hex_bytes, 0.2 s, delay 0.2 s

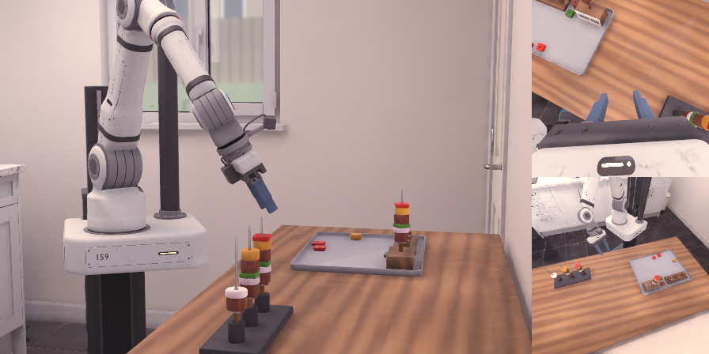R 2 248 1549, 47 87 15, 29 1 -96, 46. Base. Camera 432, 0 12 99, 100 0 0

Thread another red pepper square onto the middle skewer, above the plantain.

93F6659628E281A67B952800800800
